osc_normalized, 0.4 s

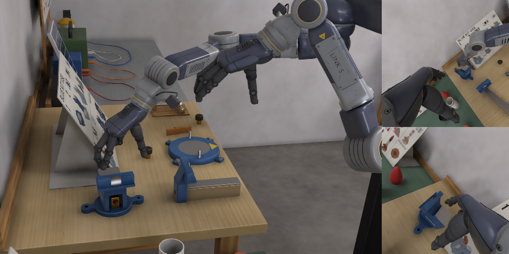R 712 -239 123, 2 0 -100, 100 6 2, 96, tips 15 -12 123, 24 104 125, 6 106 125, -10 40 67, -21 39 61. L 564 -24 345, 4 -15 -99, -87 48 -11, 96, tips 15 12 123, 21 -106 124, 4 -106 125, -13 -107 122, -28 -104 102. Base. Camera 1104 718 692, -47 -77 -42, -86 51 4

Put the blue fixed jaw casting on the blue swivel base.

[0.163, 0.056, 0.029, 0.004, -0.004, -0.247, -0.99, 0.000, 0.000, 0.000, 0.000, 0.000, 0.000, 0.000, 0.000, 0.000, 0.000, 0.000, 0.000, 0.000, 0.000, 0.000, 0.000, 0.000, 0.000, 0.000, 0.000, 0.000, -1.00, 0.000, 0.000, 0.000, 0.000, 0.000, 0.000, 0.000, 0.000, 0.000, 0.000, 0.000, 0.000, 0.000, 0.000, 0.000, 0.000, 0.000, 0.000]
